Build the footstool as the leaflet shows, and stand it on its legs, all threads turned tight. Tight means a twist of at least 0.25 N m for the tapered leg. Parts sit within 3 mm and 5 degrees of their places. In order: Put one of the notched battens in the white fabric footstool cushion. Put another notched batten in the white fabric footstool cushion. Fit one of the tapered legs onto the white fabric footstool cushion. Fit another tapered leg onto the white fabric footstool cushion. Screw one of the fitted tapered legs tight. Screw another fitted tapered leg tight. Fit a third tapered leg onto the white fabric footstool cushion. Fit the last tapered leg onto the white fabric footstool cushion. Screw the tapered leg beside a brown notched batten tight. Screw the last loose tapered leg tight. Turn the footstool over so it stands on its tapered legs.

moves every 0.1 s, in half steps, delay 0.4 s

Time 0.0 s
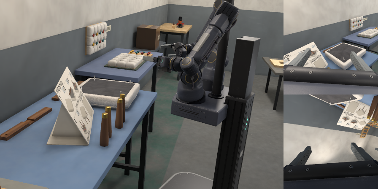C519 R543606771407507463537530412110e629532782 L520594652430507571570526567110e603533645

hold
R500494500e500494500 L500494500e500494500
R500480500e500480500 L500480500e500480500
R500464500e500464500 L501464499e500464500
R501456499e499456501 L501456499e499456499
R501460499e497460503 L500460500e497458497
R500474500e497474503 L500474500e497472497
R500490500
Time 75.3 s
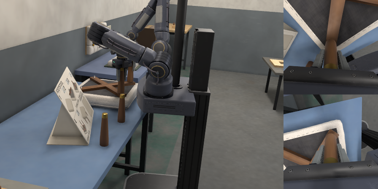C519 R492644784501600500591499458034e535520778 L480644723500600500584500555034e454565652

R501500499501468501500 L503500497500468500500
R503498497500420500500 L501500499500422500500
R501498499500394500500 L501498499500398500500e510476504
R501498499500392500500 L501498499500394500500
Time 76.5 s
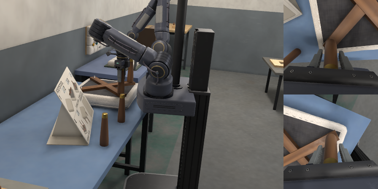C519 R492644784500600500595500530045e535520778 L480644723501600500528500596045e456562653

R503500497500388500500 L501500499500392500500
R503498497500388500500 L501500499500392500500
R501498499500388500500 L501498499500394500500
R501498499501392501500 L503498497500396500500e521474510
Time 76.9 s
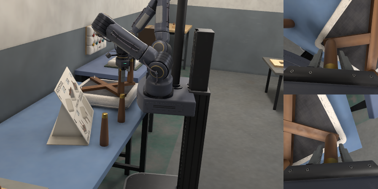C519 R491644784500600500548500587045e535521778 L480644723500600500456500590045e459555654

R501498499501390501500 L501498499500392500500
R501498499503390500500 L501500499500394500500
R501498499501390499500 L501498499500394500500
R503500497500390500500 L501498499500396500500e525476511
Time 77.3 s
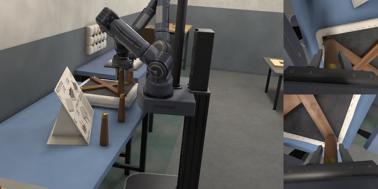C519 R492644784500600499472501596045e535521778 L480644723500600500406500535045e464549656

R501498499500390500500 L501498499501394501500
R501498499501390501500 L503500497500394500500
R501498499501390501500 L503498497500394500500e528476514
R503500497500392500500 L501498499500396500500
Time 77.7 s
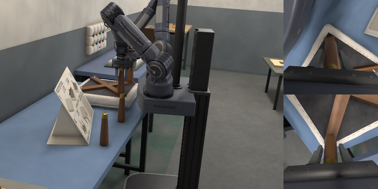C519 R491644784500600500413500549045e535521778 L480644723501600500408500462045e469543658

R503498497501390499500 L501498499499394501500
R501498499501390499500 L501500499500394500500
R501498499500390500500 L501498499501394501500e530480516
R501498499500396500474 L503498497501400501474
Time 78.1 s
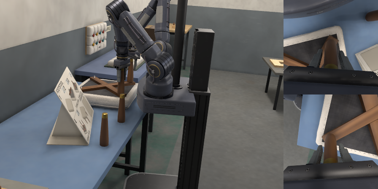C519 R492645784500600500406500465045e535521778 L480644723500600500467500405045e477536662

R501498499501430501500 L503498497500434500500
R503498497501466501500 L501500499500468500500
hold
hold
